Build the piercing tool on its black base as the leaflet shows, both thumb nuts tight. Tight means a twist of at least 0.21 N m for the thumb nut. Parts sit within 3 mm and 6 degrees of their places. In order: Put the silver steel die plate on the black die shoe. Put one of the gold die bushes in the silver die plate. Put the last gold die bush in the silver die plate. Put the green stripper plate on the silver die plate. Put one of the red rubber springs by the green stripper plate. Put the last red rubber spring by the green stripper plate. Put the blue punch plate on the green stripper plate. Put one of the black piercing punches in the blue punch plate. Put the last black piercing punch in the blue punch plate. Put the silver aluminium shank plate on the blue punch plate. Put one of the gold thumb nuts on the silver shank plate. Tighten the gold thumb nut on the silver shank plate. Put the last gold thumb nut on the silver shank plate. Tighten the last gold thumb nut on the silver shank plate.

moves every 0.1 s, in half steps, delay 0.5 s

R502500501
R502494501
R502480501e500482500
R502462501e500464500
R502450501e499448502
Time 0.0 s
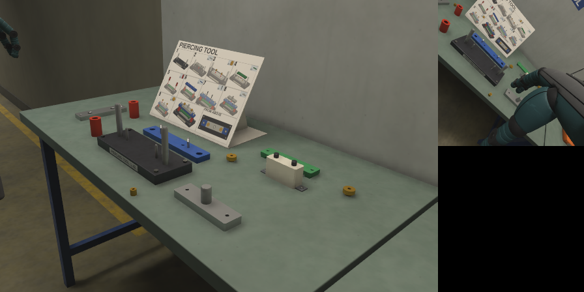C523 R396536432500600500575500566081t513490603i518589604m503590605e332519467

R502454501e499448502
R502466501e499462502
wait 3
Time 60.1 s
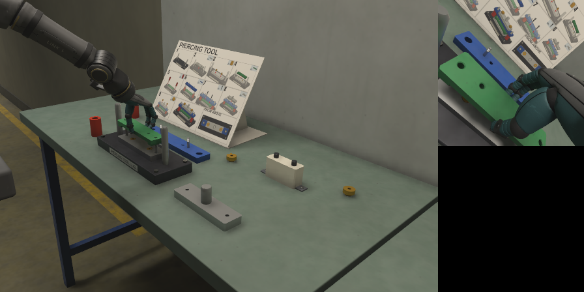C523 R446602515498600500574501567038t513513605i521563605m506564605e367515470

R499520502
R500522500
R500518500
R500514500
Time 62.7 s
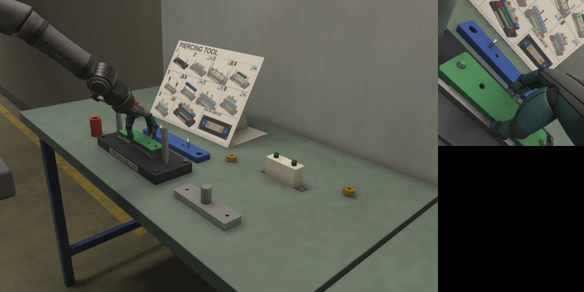C523 R446609515501600498574500567042t513510605i521565605m506565605e370517470

R479406581
R471424604
R465448622
R462468631
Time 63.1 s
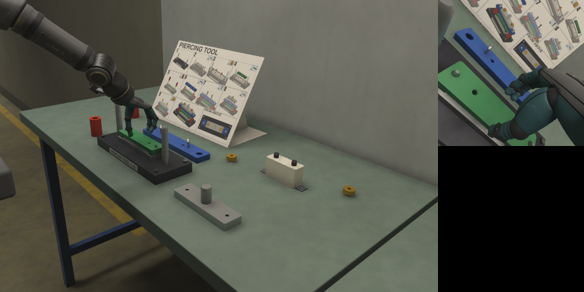C523 R446602515501600498574500567052t513506605i521570605m506570605e366515471

R461486636
R460498638
R460506638
R459512639
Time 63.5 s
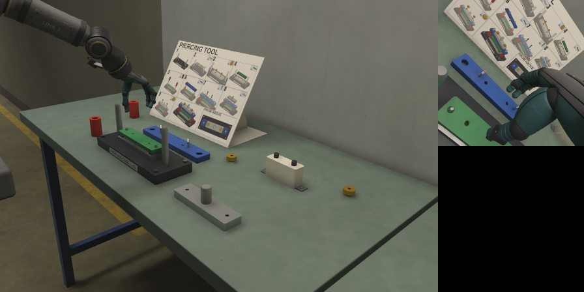C523 R443587526501600499574500567059t513504605i521575605m506575605e360512474

R462514639503500499500
R462518639
R461522636
R461528633
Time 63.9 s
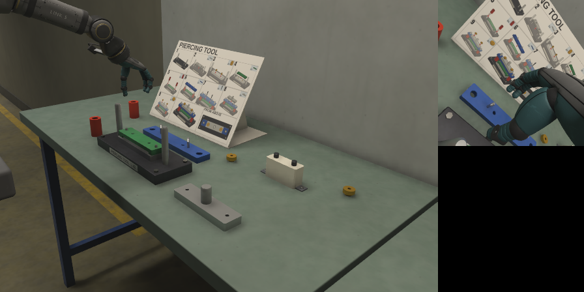C523 R437583548500600499574501567059t513504605i521575605m506575605e361514482

R462534627502498501500
R466540617
R472544600
R477548580
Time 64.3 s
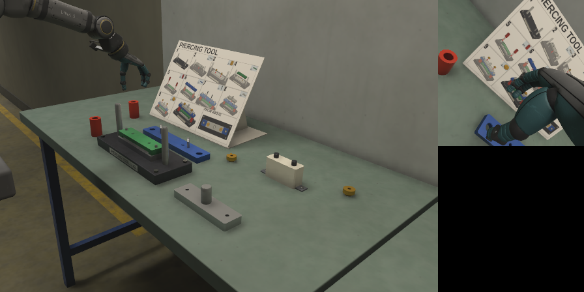C523 R430585570500600499574501567059t513503605i521575605m506575605e364519493

R485548554
R492544533503500499500
R498530515
hold
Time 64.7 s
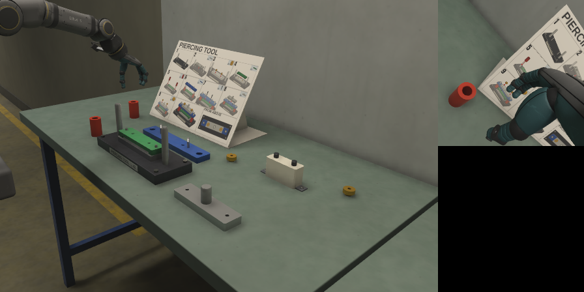C523 R424590591500600499574501568059t513503605i521575605m506575605e366528507

R500504500
hold
hold
hold
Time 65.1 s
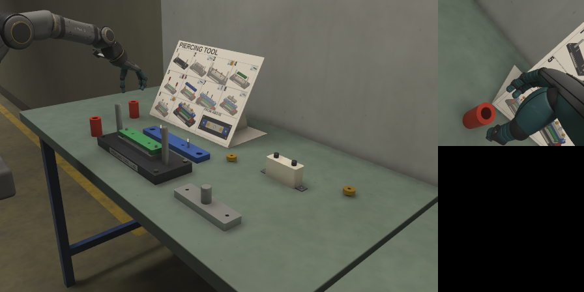C523 R421598602500600499574501568059t513503605i521575605m506575605e366537515

hold
hold
R502498497
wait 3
R501514498t500503500i499497500m499497500
R503530499t500504500m499498500
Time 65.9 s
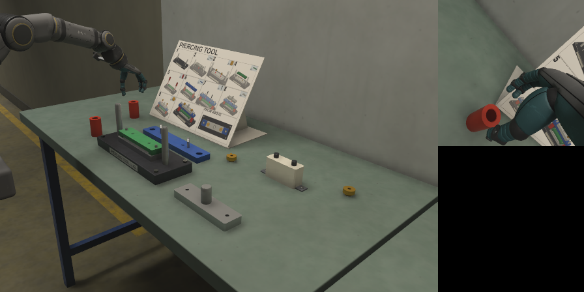C523 R421600603500600500574500568059t513503605i521575605m506575605e366538516

R504546498t500512499i499493500m500494499
R504550498t500502500i500498500m500499500
R503544499t500499500i500501500
R501536498
R501522498t500497500
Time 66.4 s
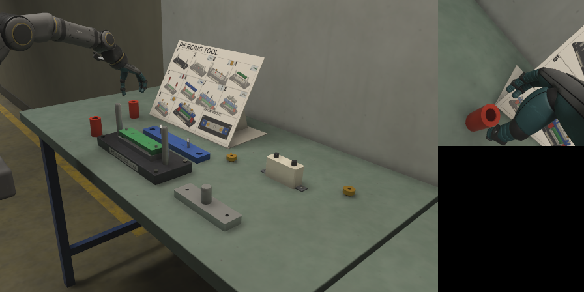C523 R421600603500600500574500568058t513504605i520574605m506575605e366538516

hold
hold
hold
hold
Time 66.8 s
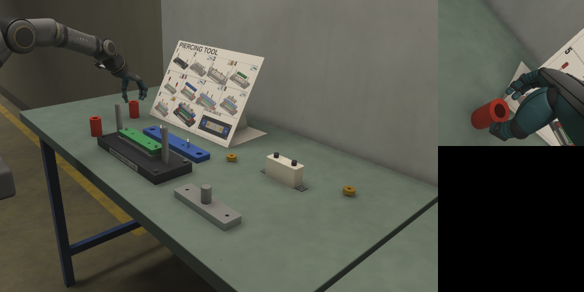C523 R421608603500600500574500568049t513509604i520570605m505571605e367540517

Rt500505500i500495500m500495500
hold
Rt500505500i500495500m500495500
Rt500504500i500495500m500495500
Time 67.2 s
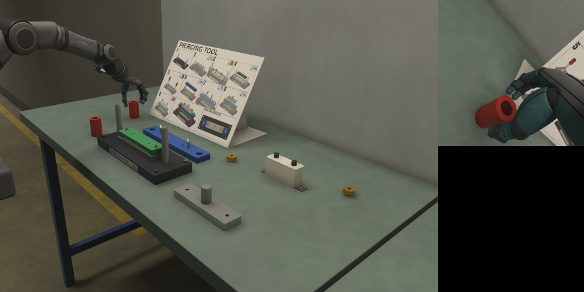C523 R421611603500600500574500568053t513507604i520572605m505572605e367541517

Rt500504500i500495500m500495500
Rt500504500i500495500m500495500
Rt500504500i500496500m500495500
Rt500504500i500496500m500495500
Rt500504500i500496500m500495500
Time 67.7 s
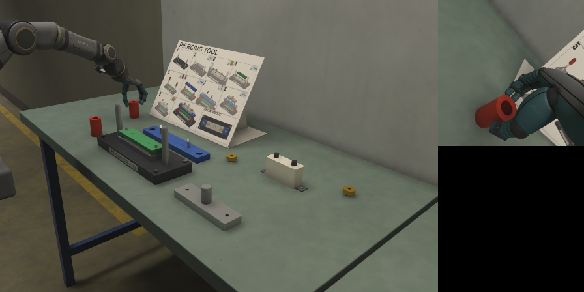C523 R421611603500600500574500568043t513511605i520567605m505567605e367541517

Rt500501500i501500500m500499500
Rt500507499i500498500m500497499
Rt501513497i499495499m500495498
Rt501517496i499492498m500492497
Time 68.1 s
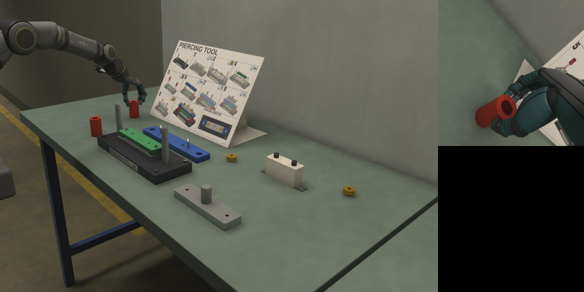C523 R421611603500600500574500568034t513515605i520562605m505561605e367541517

hold
R501490498t501516496i499491498m500491497
R502476497
R502458485500494500500
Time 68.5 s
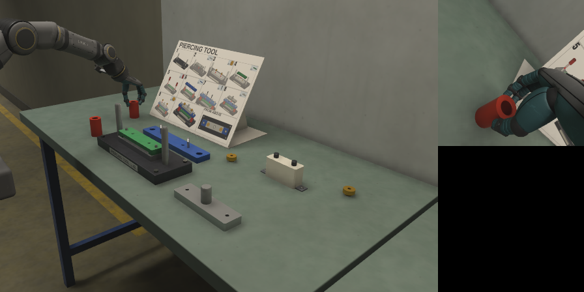C523 R421611603500600500574500568031t513516605i520560605m505559606e367541517

R502444462500486500500
R505432435500476500500
R504424409500470500500
R506420391500464500500
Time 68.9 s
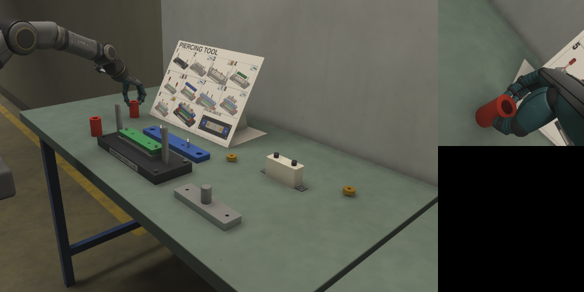C523 R421610603500600500574500568028t513518604i520559605m505558605e367541517

R508418380500462500500
R508418376500462500500
R507418373499462502500
R506420372499462502500
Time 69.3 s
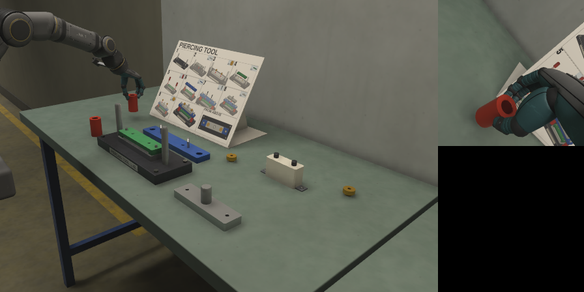C523 R422602597500600500568500573028t513518604i520559605m506558605e367535512

R507422370499460502500
R507428370499460502500
R507436373499460502500
R507452382499462502500
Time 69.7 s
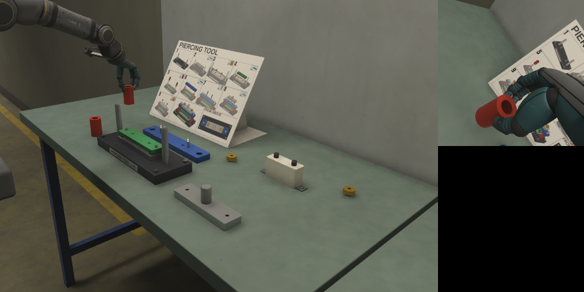C523 R423589578501600501552499586028t513518604i520559605m506558605e369522494

R506470394499462502500e486492454
R506492414499464502500e500498465
R506514440499468502500
R504522467501476503500
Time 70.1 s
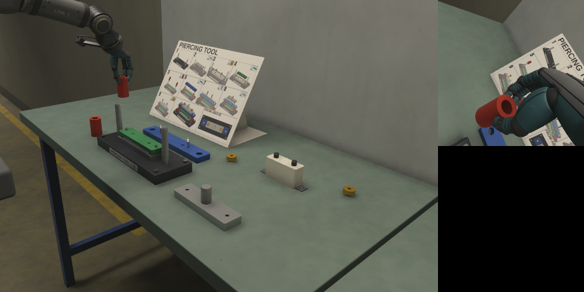C523 R424577557501600500532499595028t513518604i520559605m506558605e365515478

R502518485
hold
hold
R500500500
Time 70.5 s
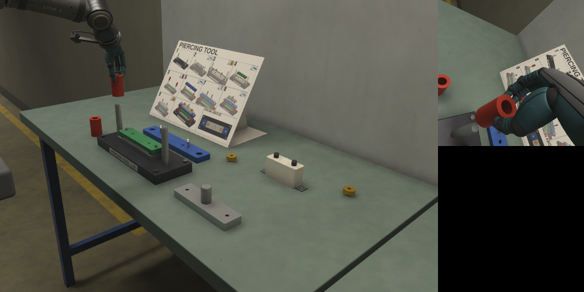C523 R425572541501600500512500599028t513518604i520559605m506558605e361513470

hold
hold
hold
hold
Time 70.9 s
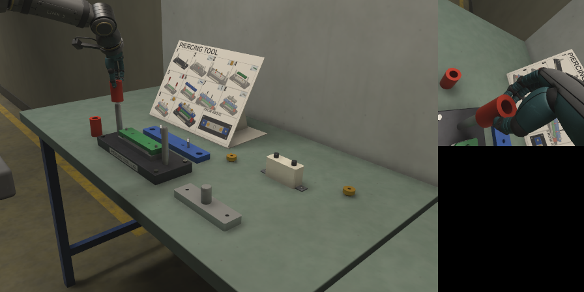C523 R425575538500600501504499600028t513518604i520559605m506558605e364513468

R499500502
hold
hold
R502500501
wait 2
R503504499499500502500
R503510499496500502500
R503516499
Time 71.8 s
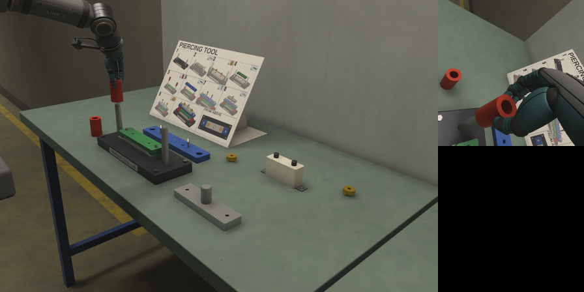C523 R425575538500600500504500600028t513518604i520559605m506558605e364513468

R501522498498500503500
R501532498
R501542498
R501558498
R501570498
R501578498
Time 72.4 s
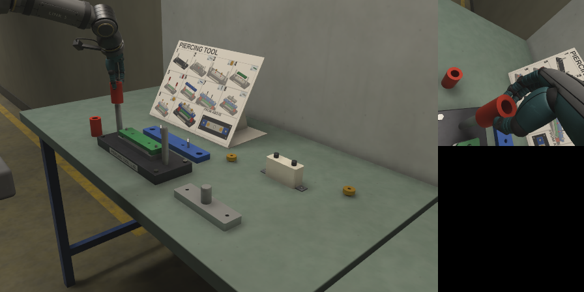C523 R425577538499600499504501600028t513518604i520559605m506558605e365514468

R500580500
R500576500
R500568500
R501552498
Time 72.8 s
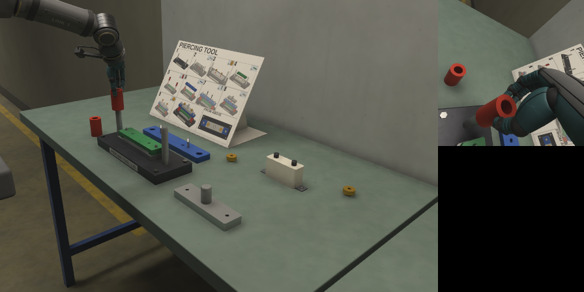C523 R425583538498600499504501600029t513518604i520559605m506558605e367515468

R501538498
hold
R500510500
hold
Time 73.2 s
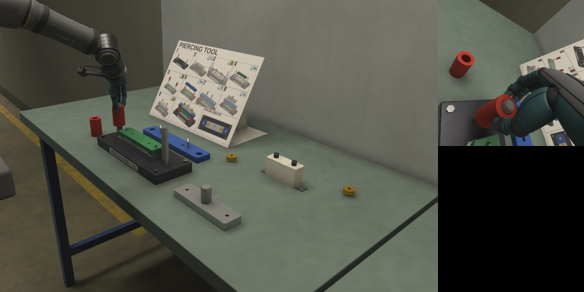C523 R425596538498600499504501600029t513517604i520559605m506558605e372518467

hold
hold
Rt502513498i499494499m499494499
Rt501504500i500498500m500498500
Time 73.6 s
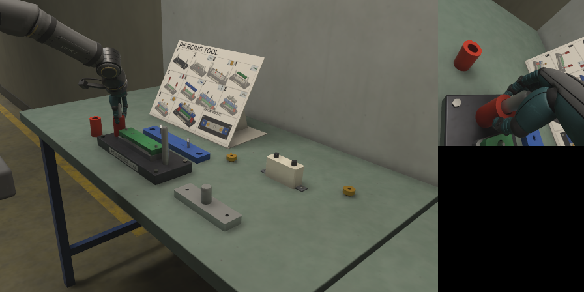C523 R425603538498600499504501600029t513517604i520559605m506558605e375520467

Rt500499500i500501500m500501500
R500496500i500501500
R500486500t499499500i500502500m500502500
R500470500t500498500i500502500m500502500
R502448501t500495500i500506500m500508500
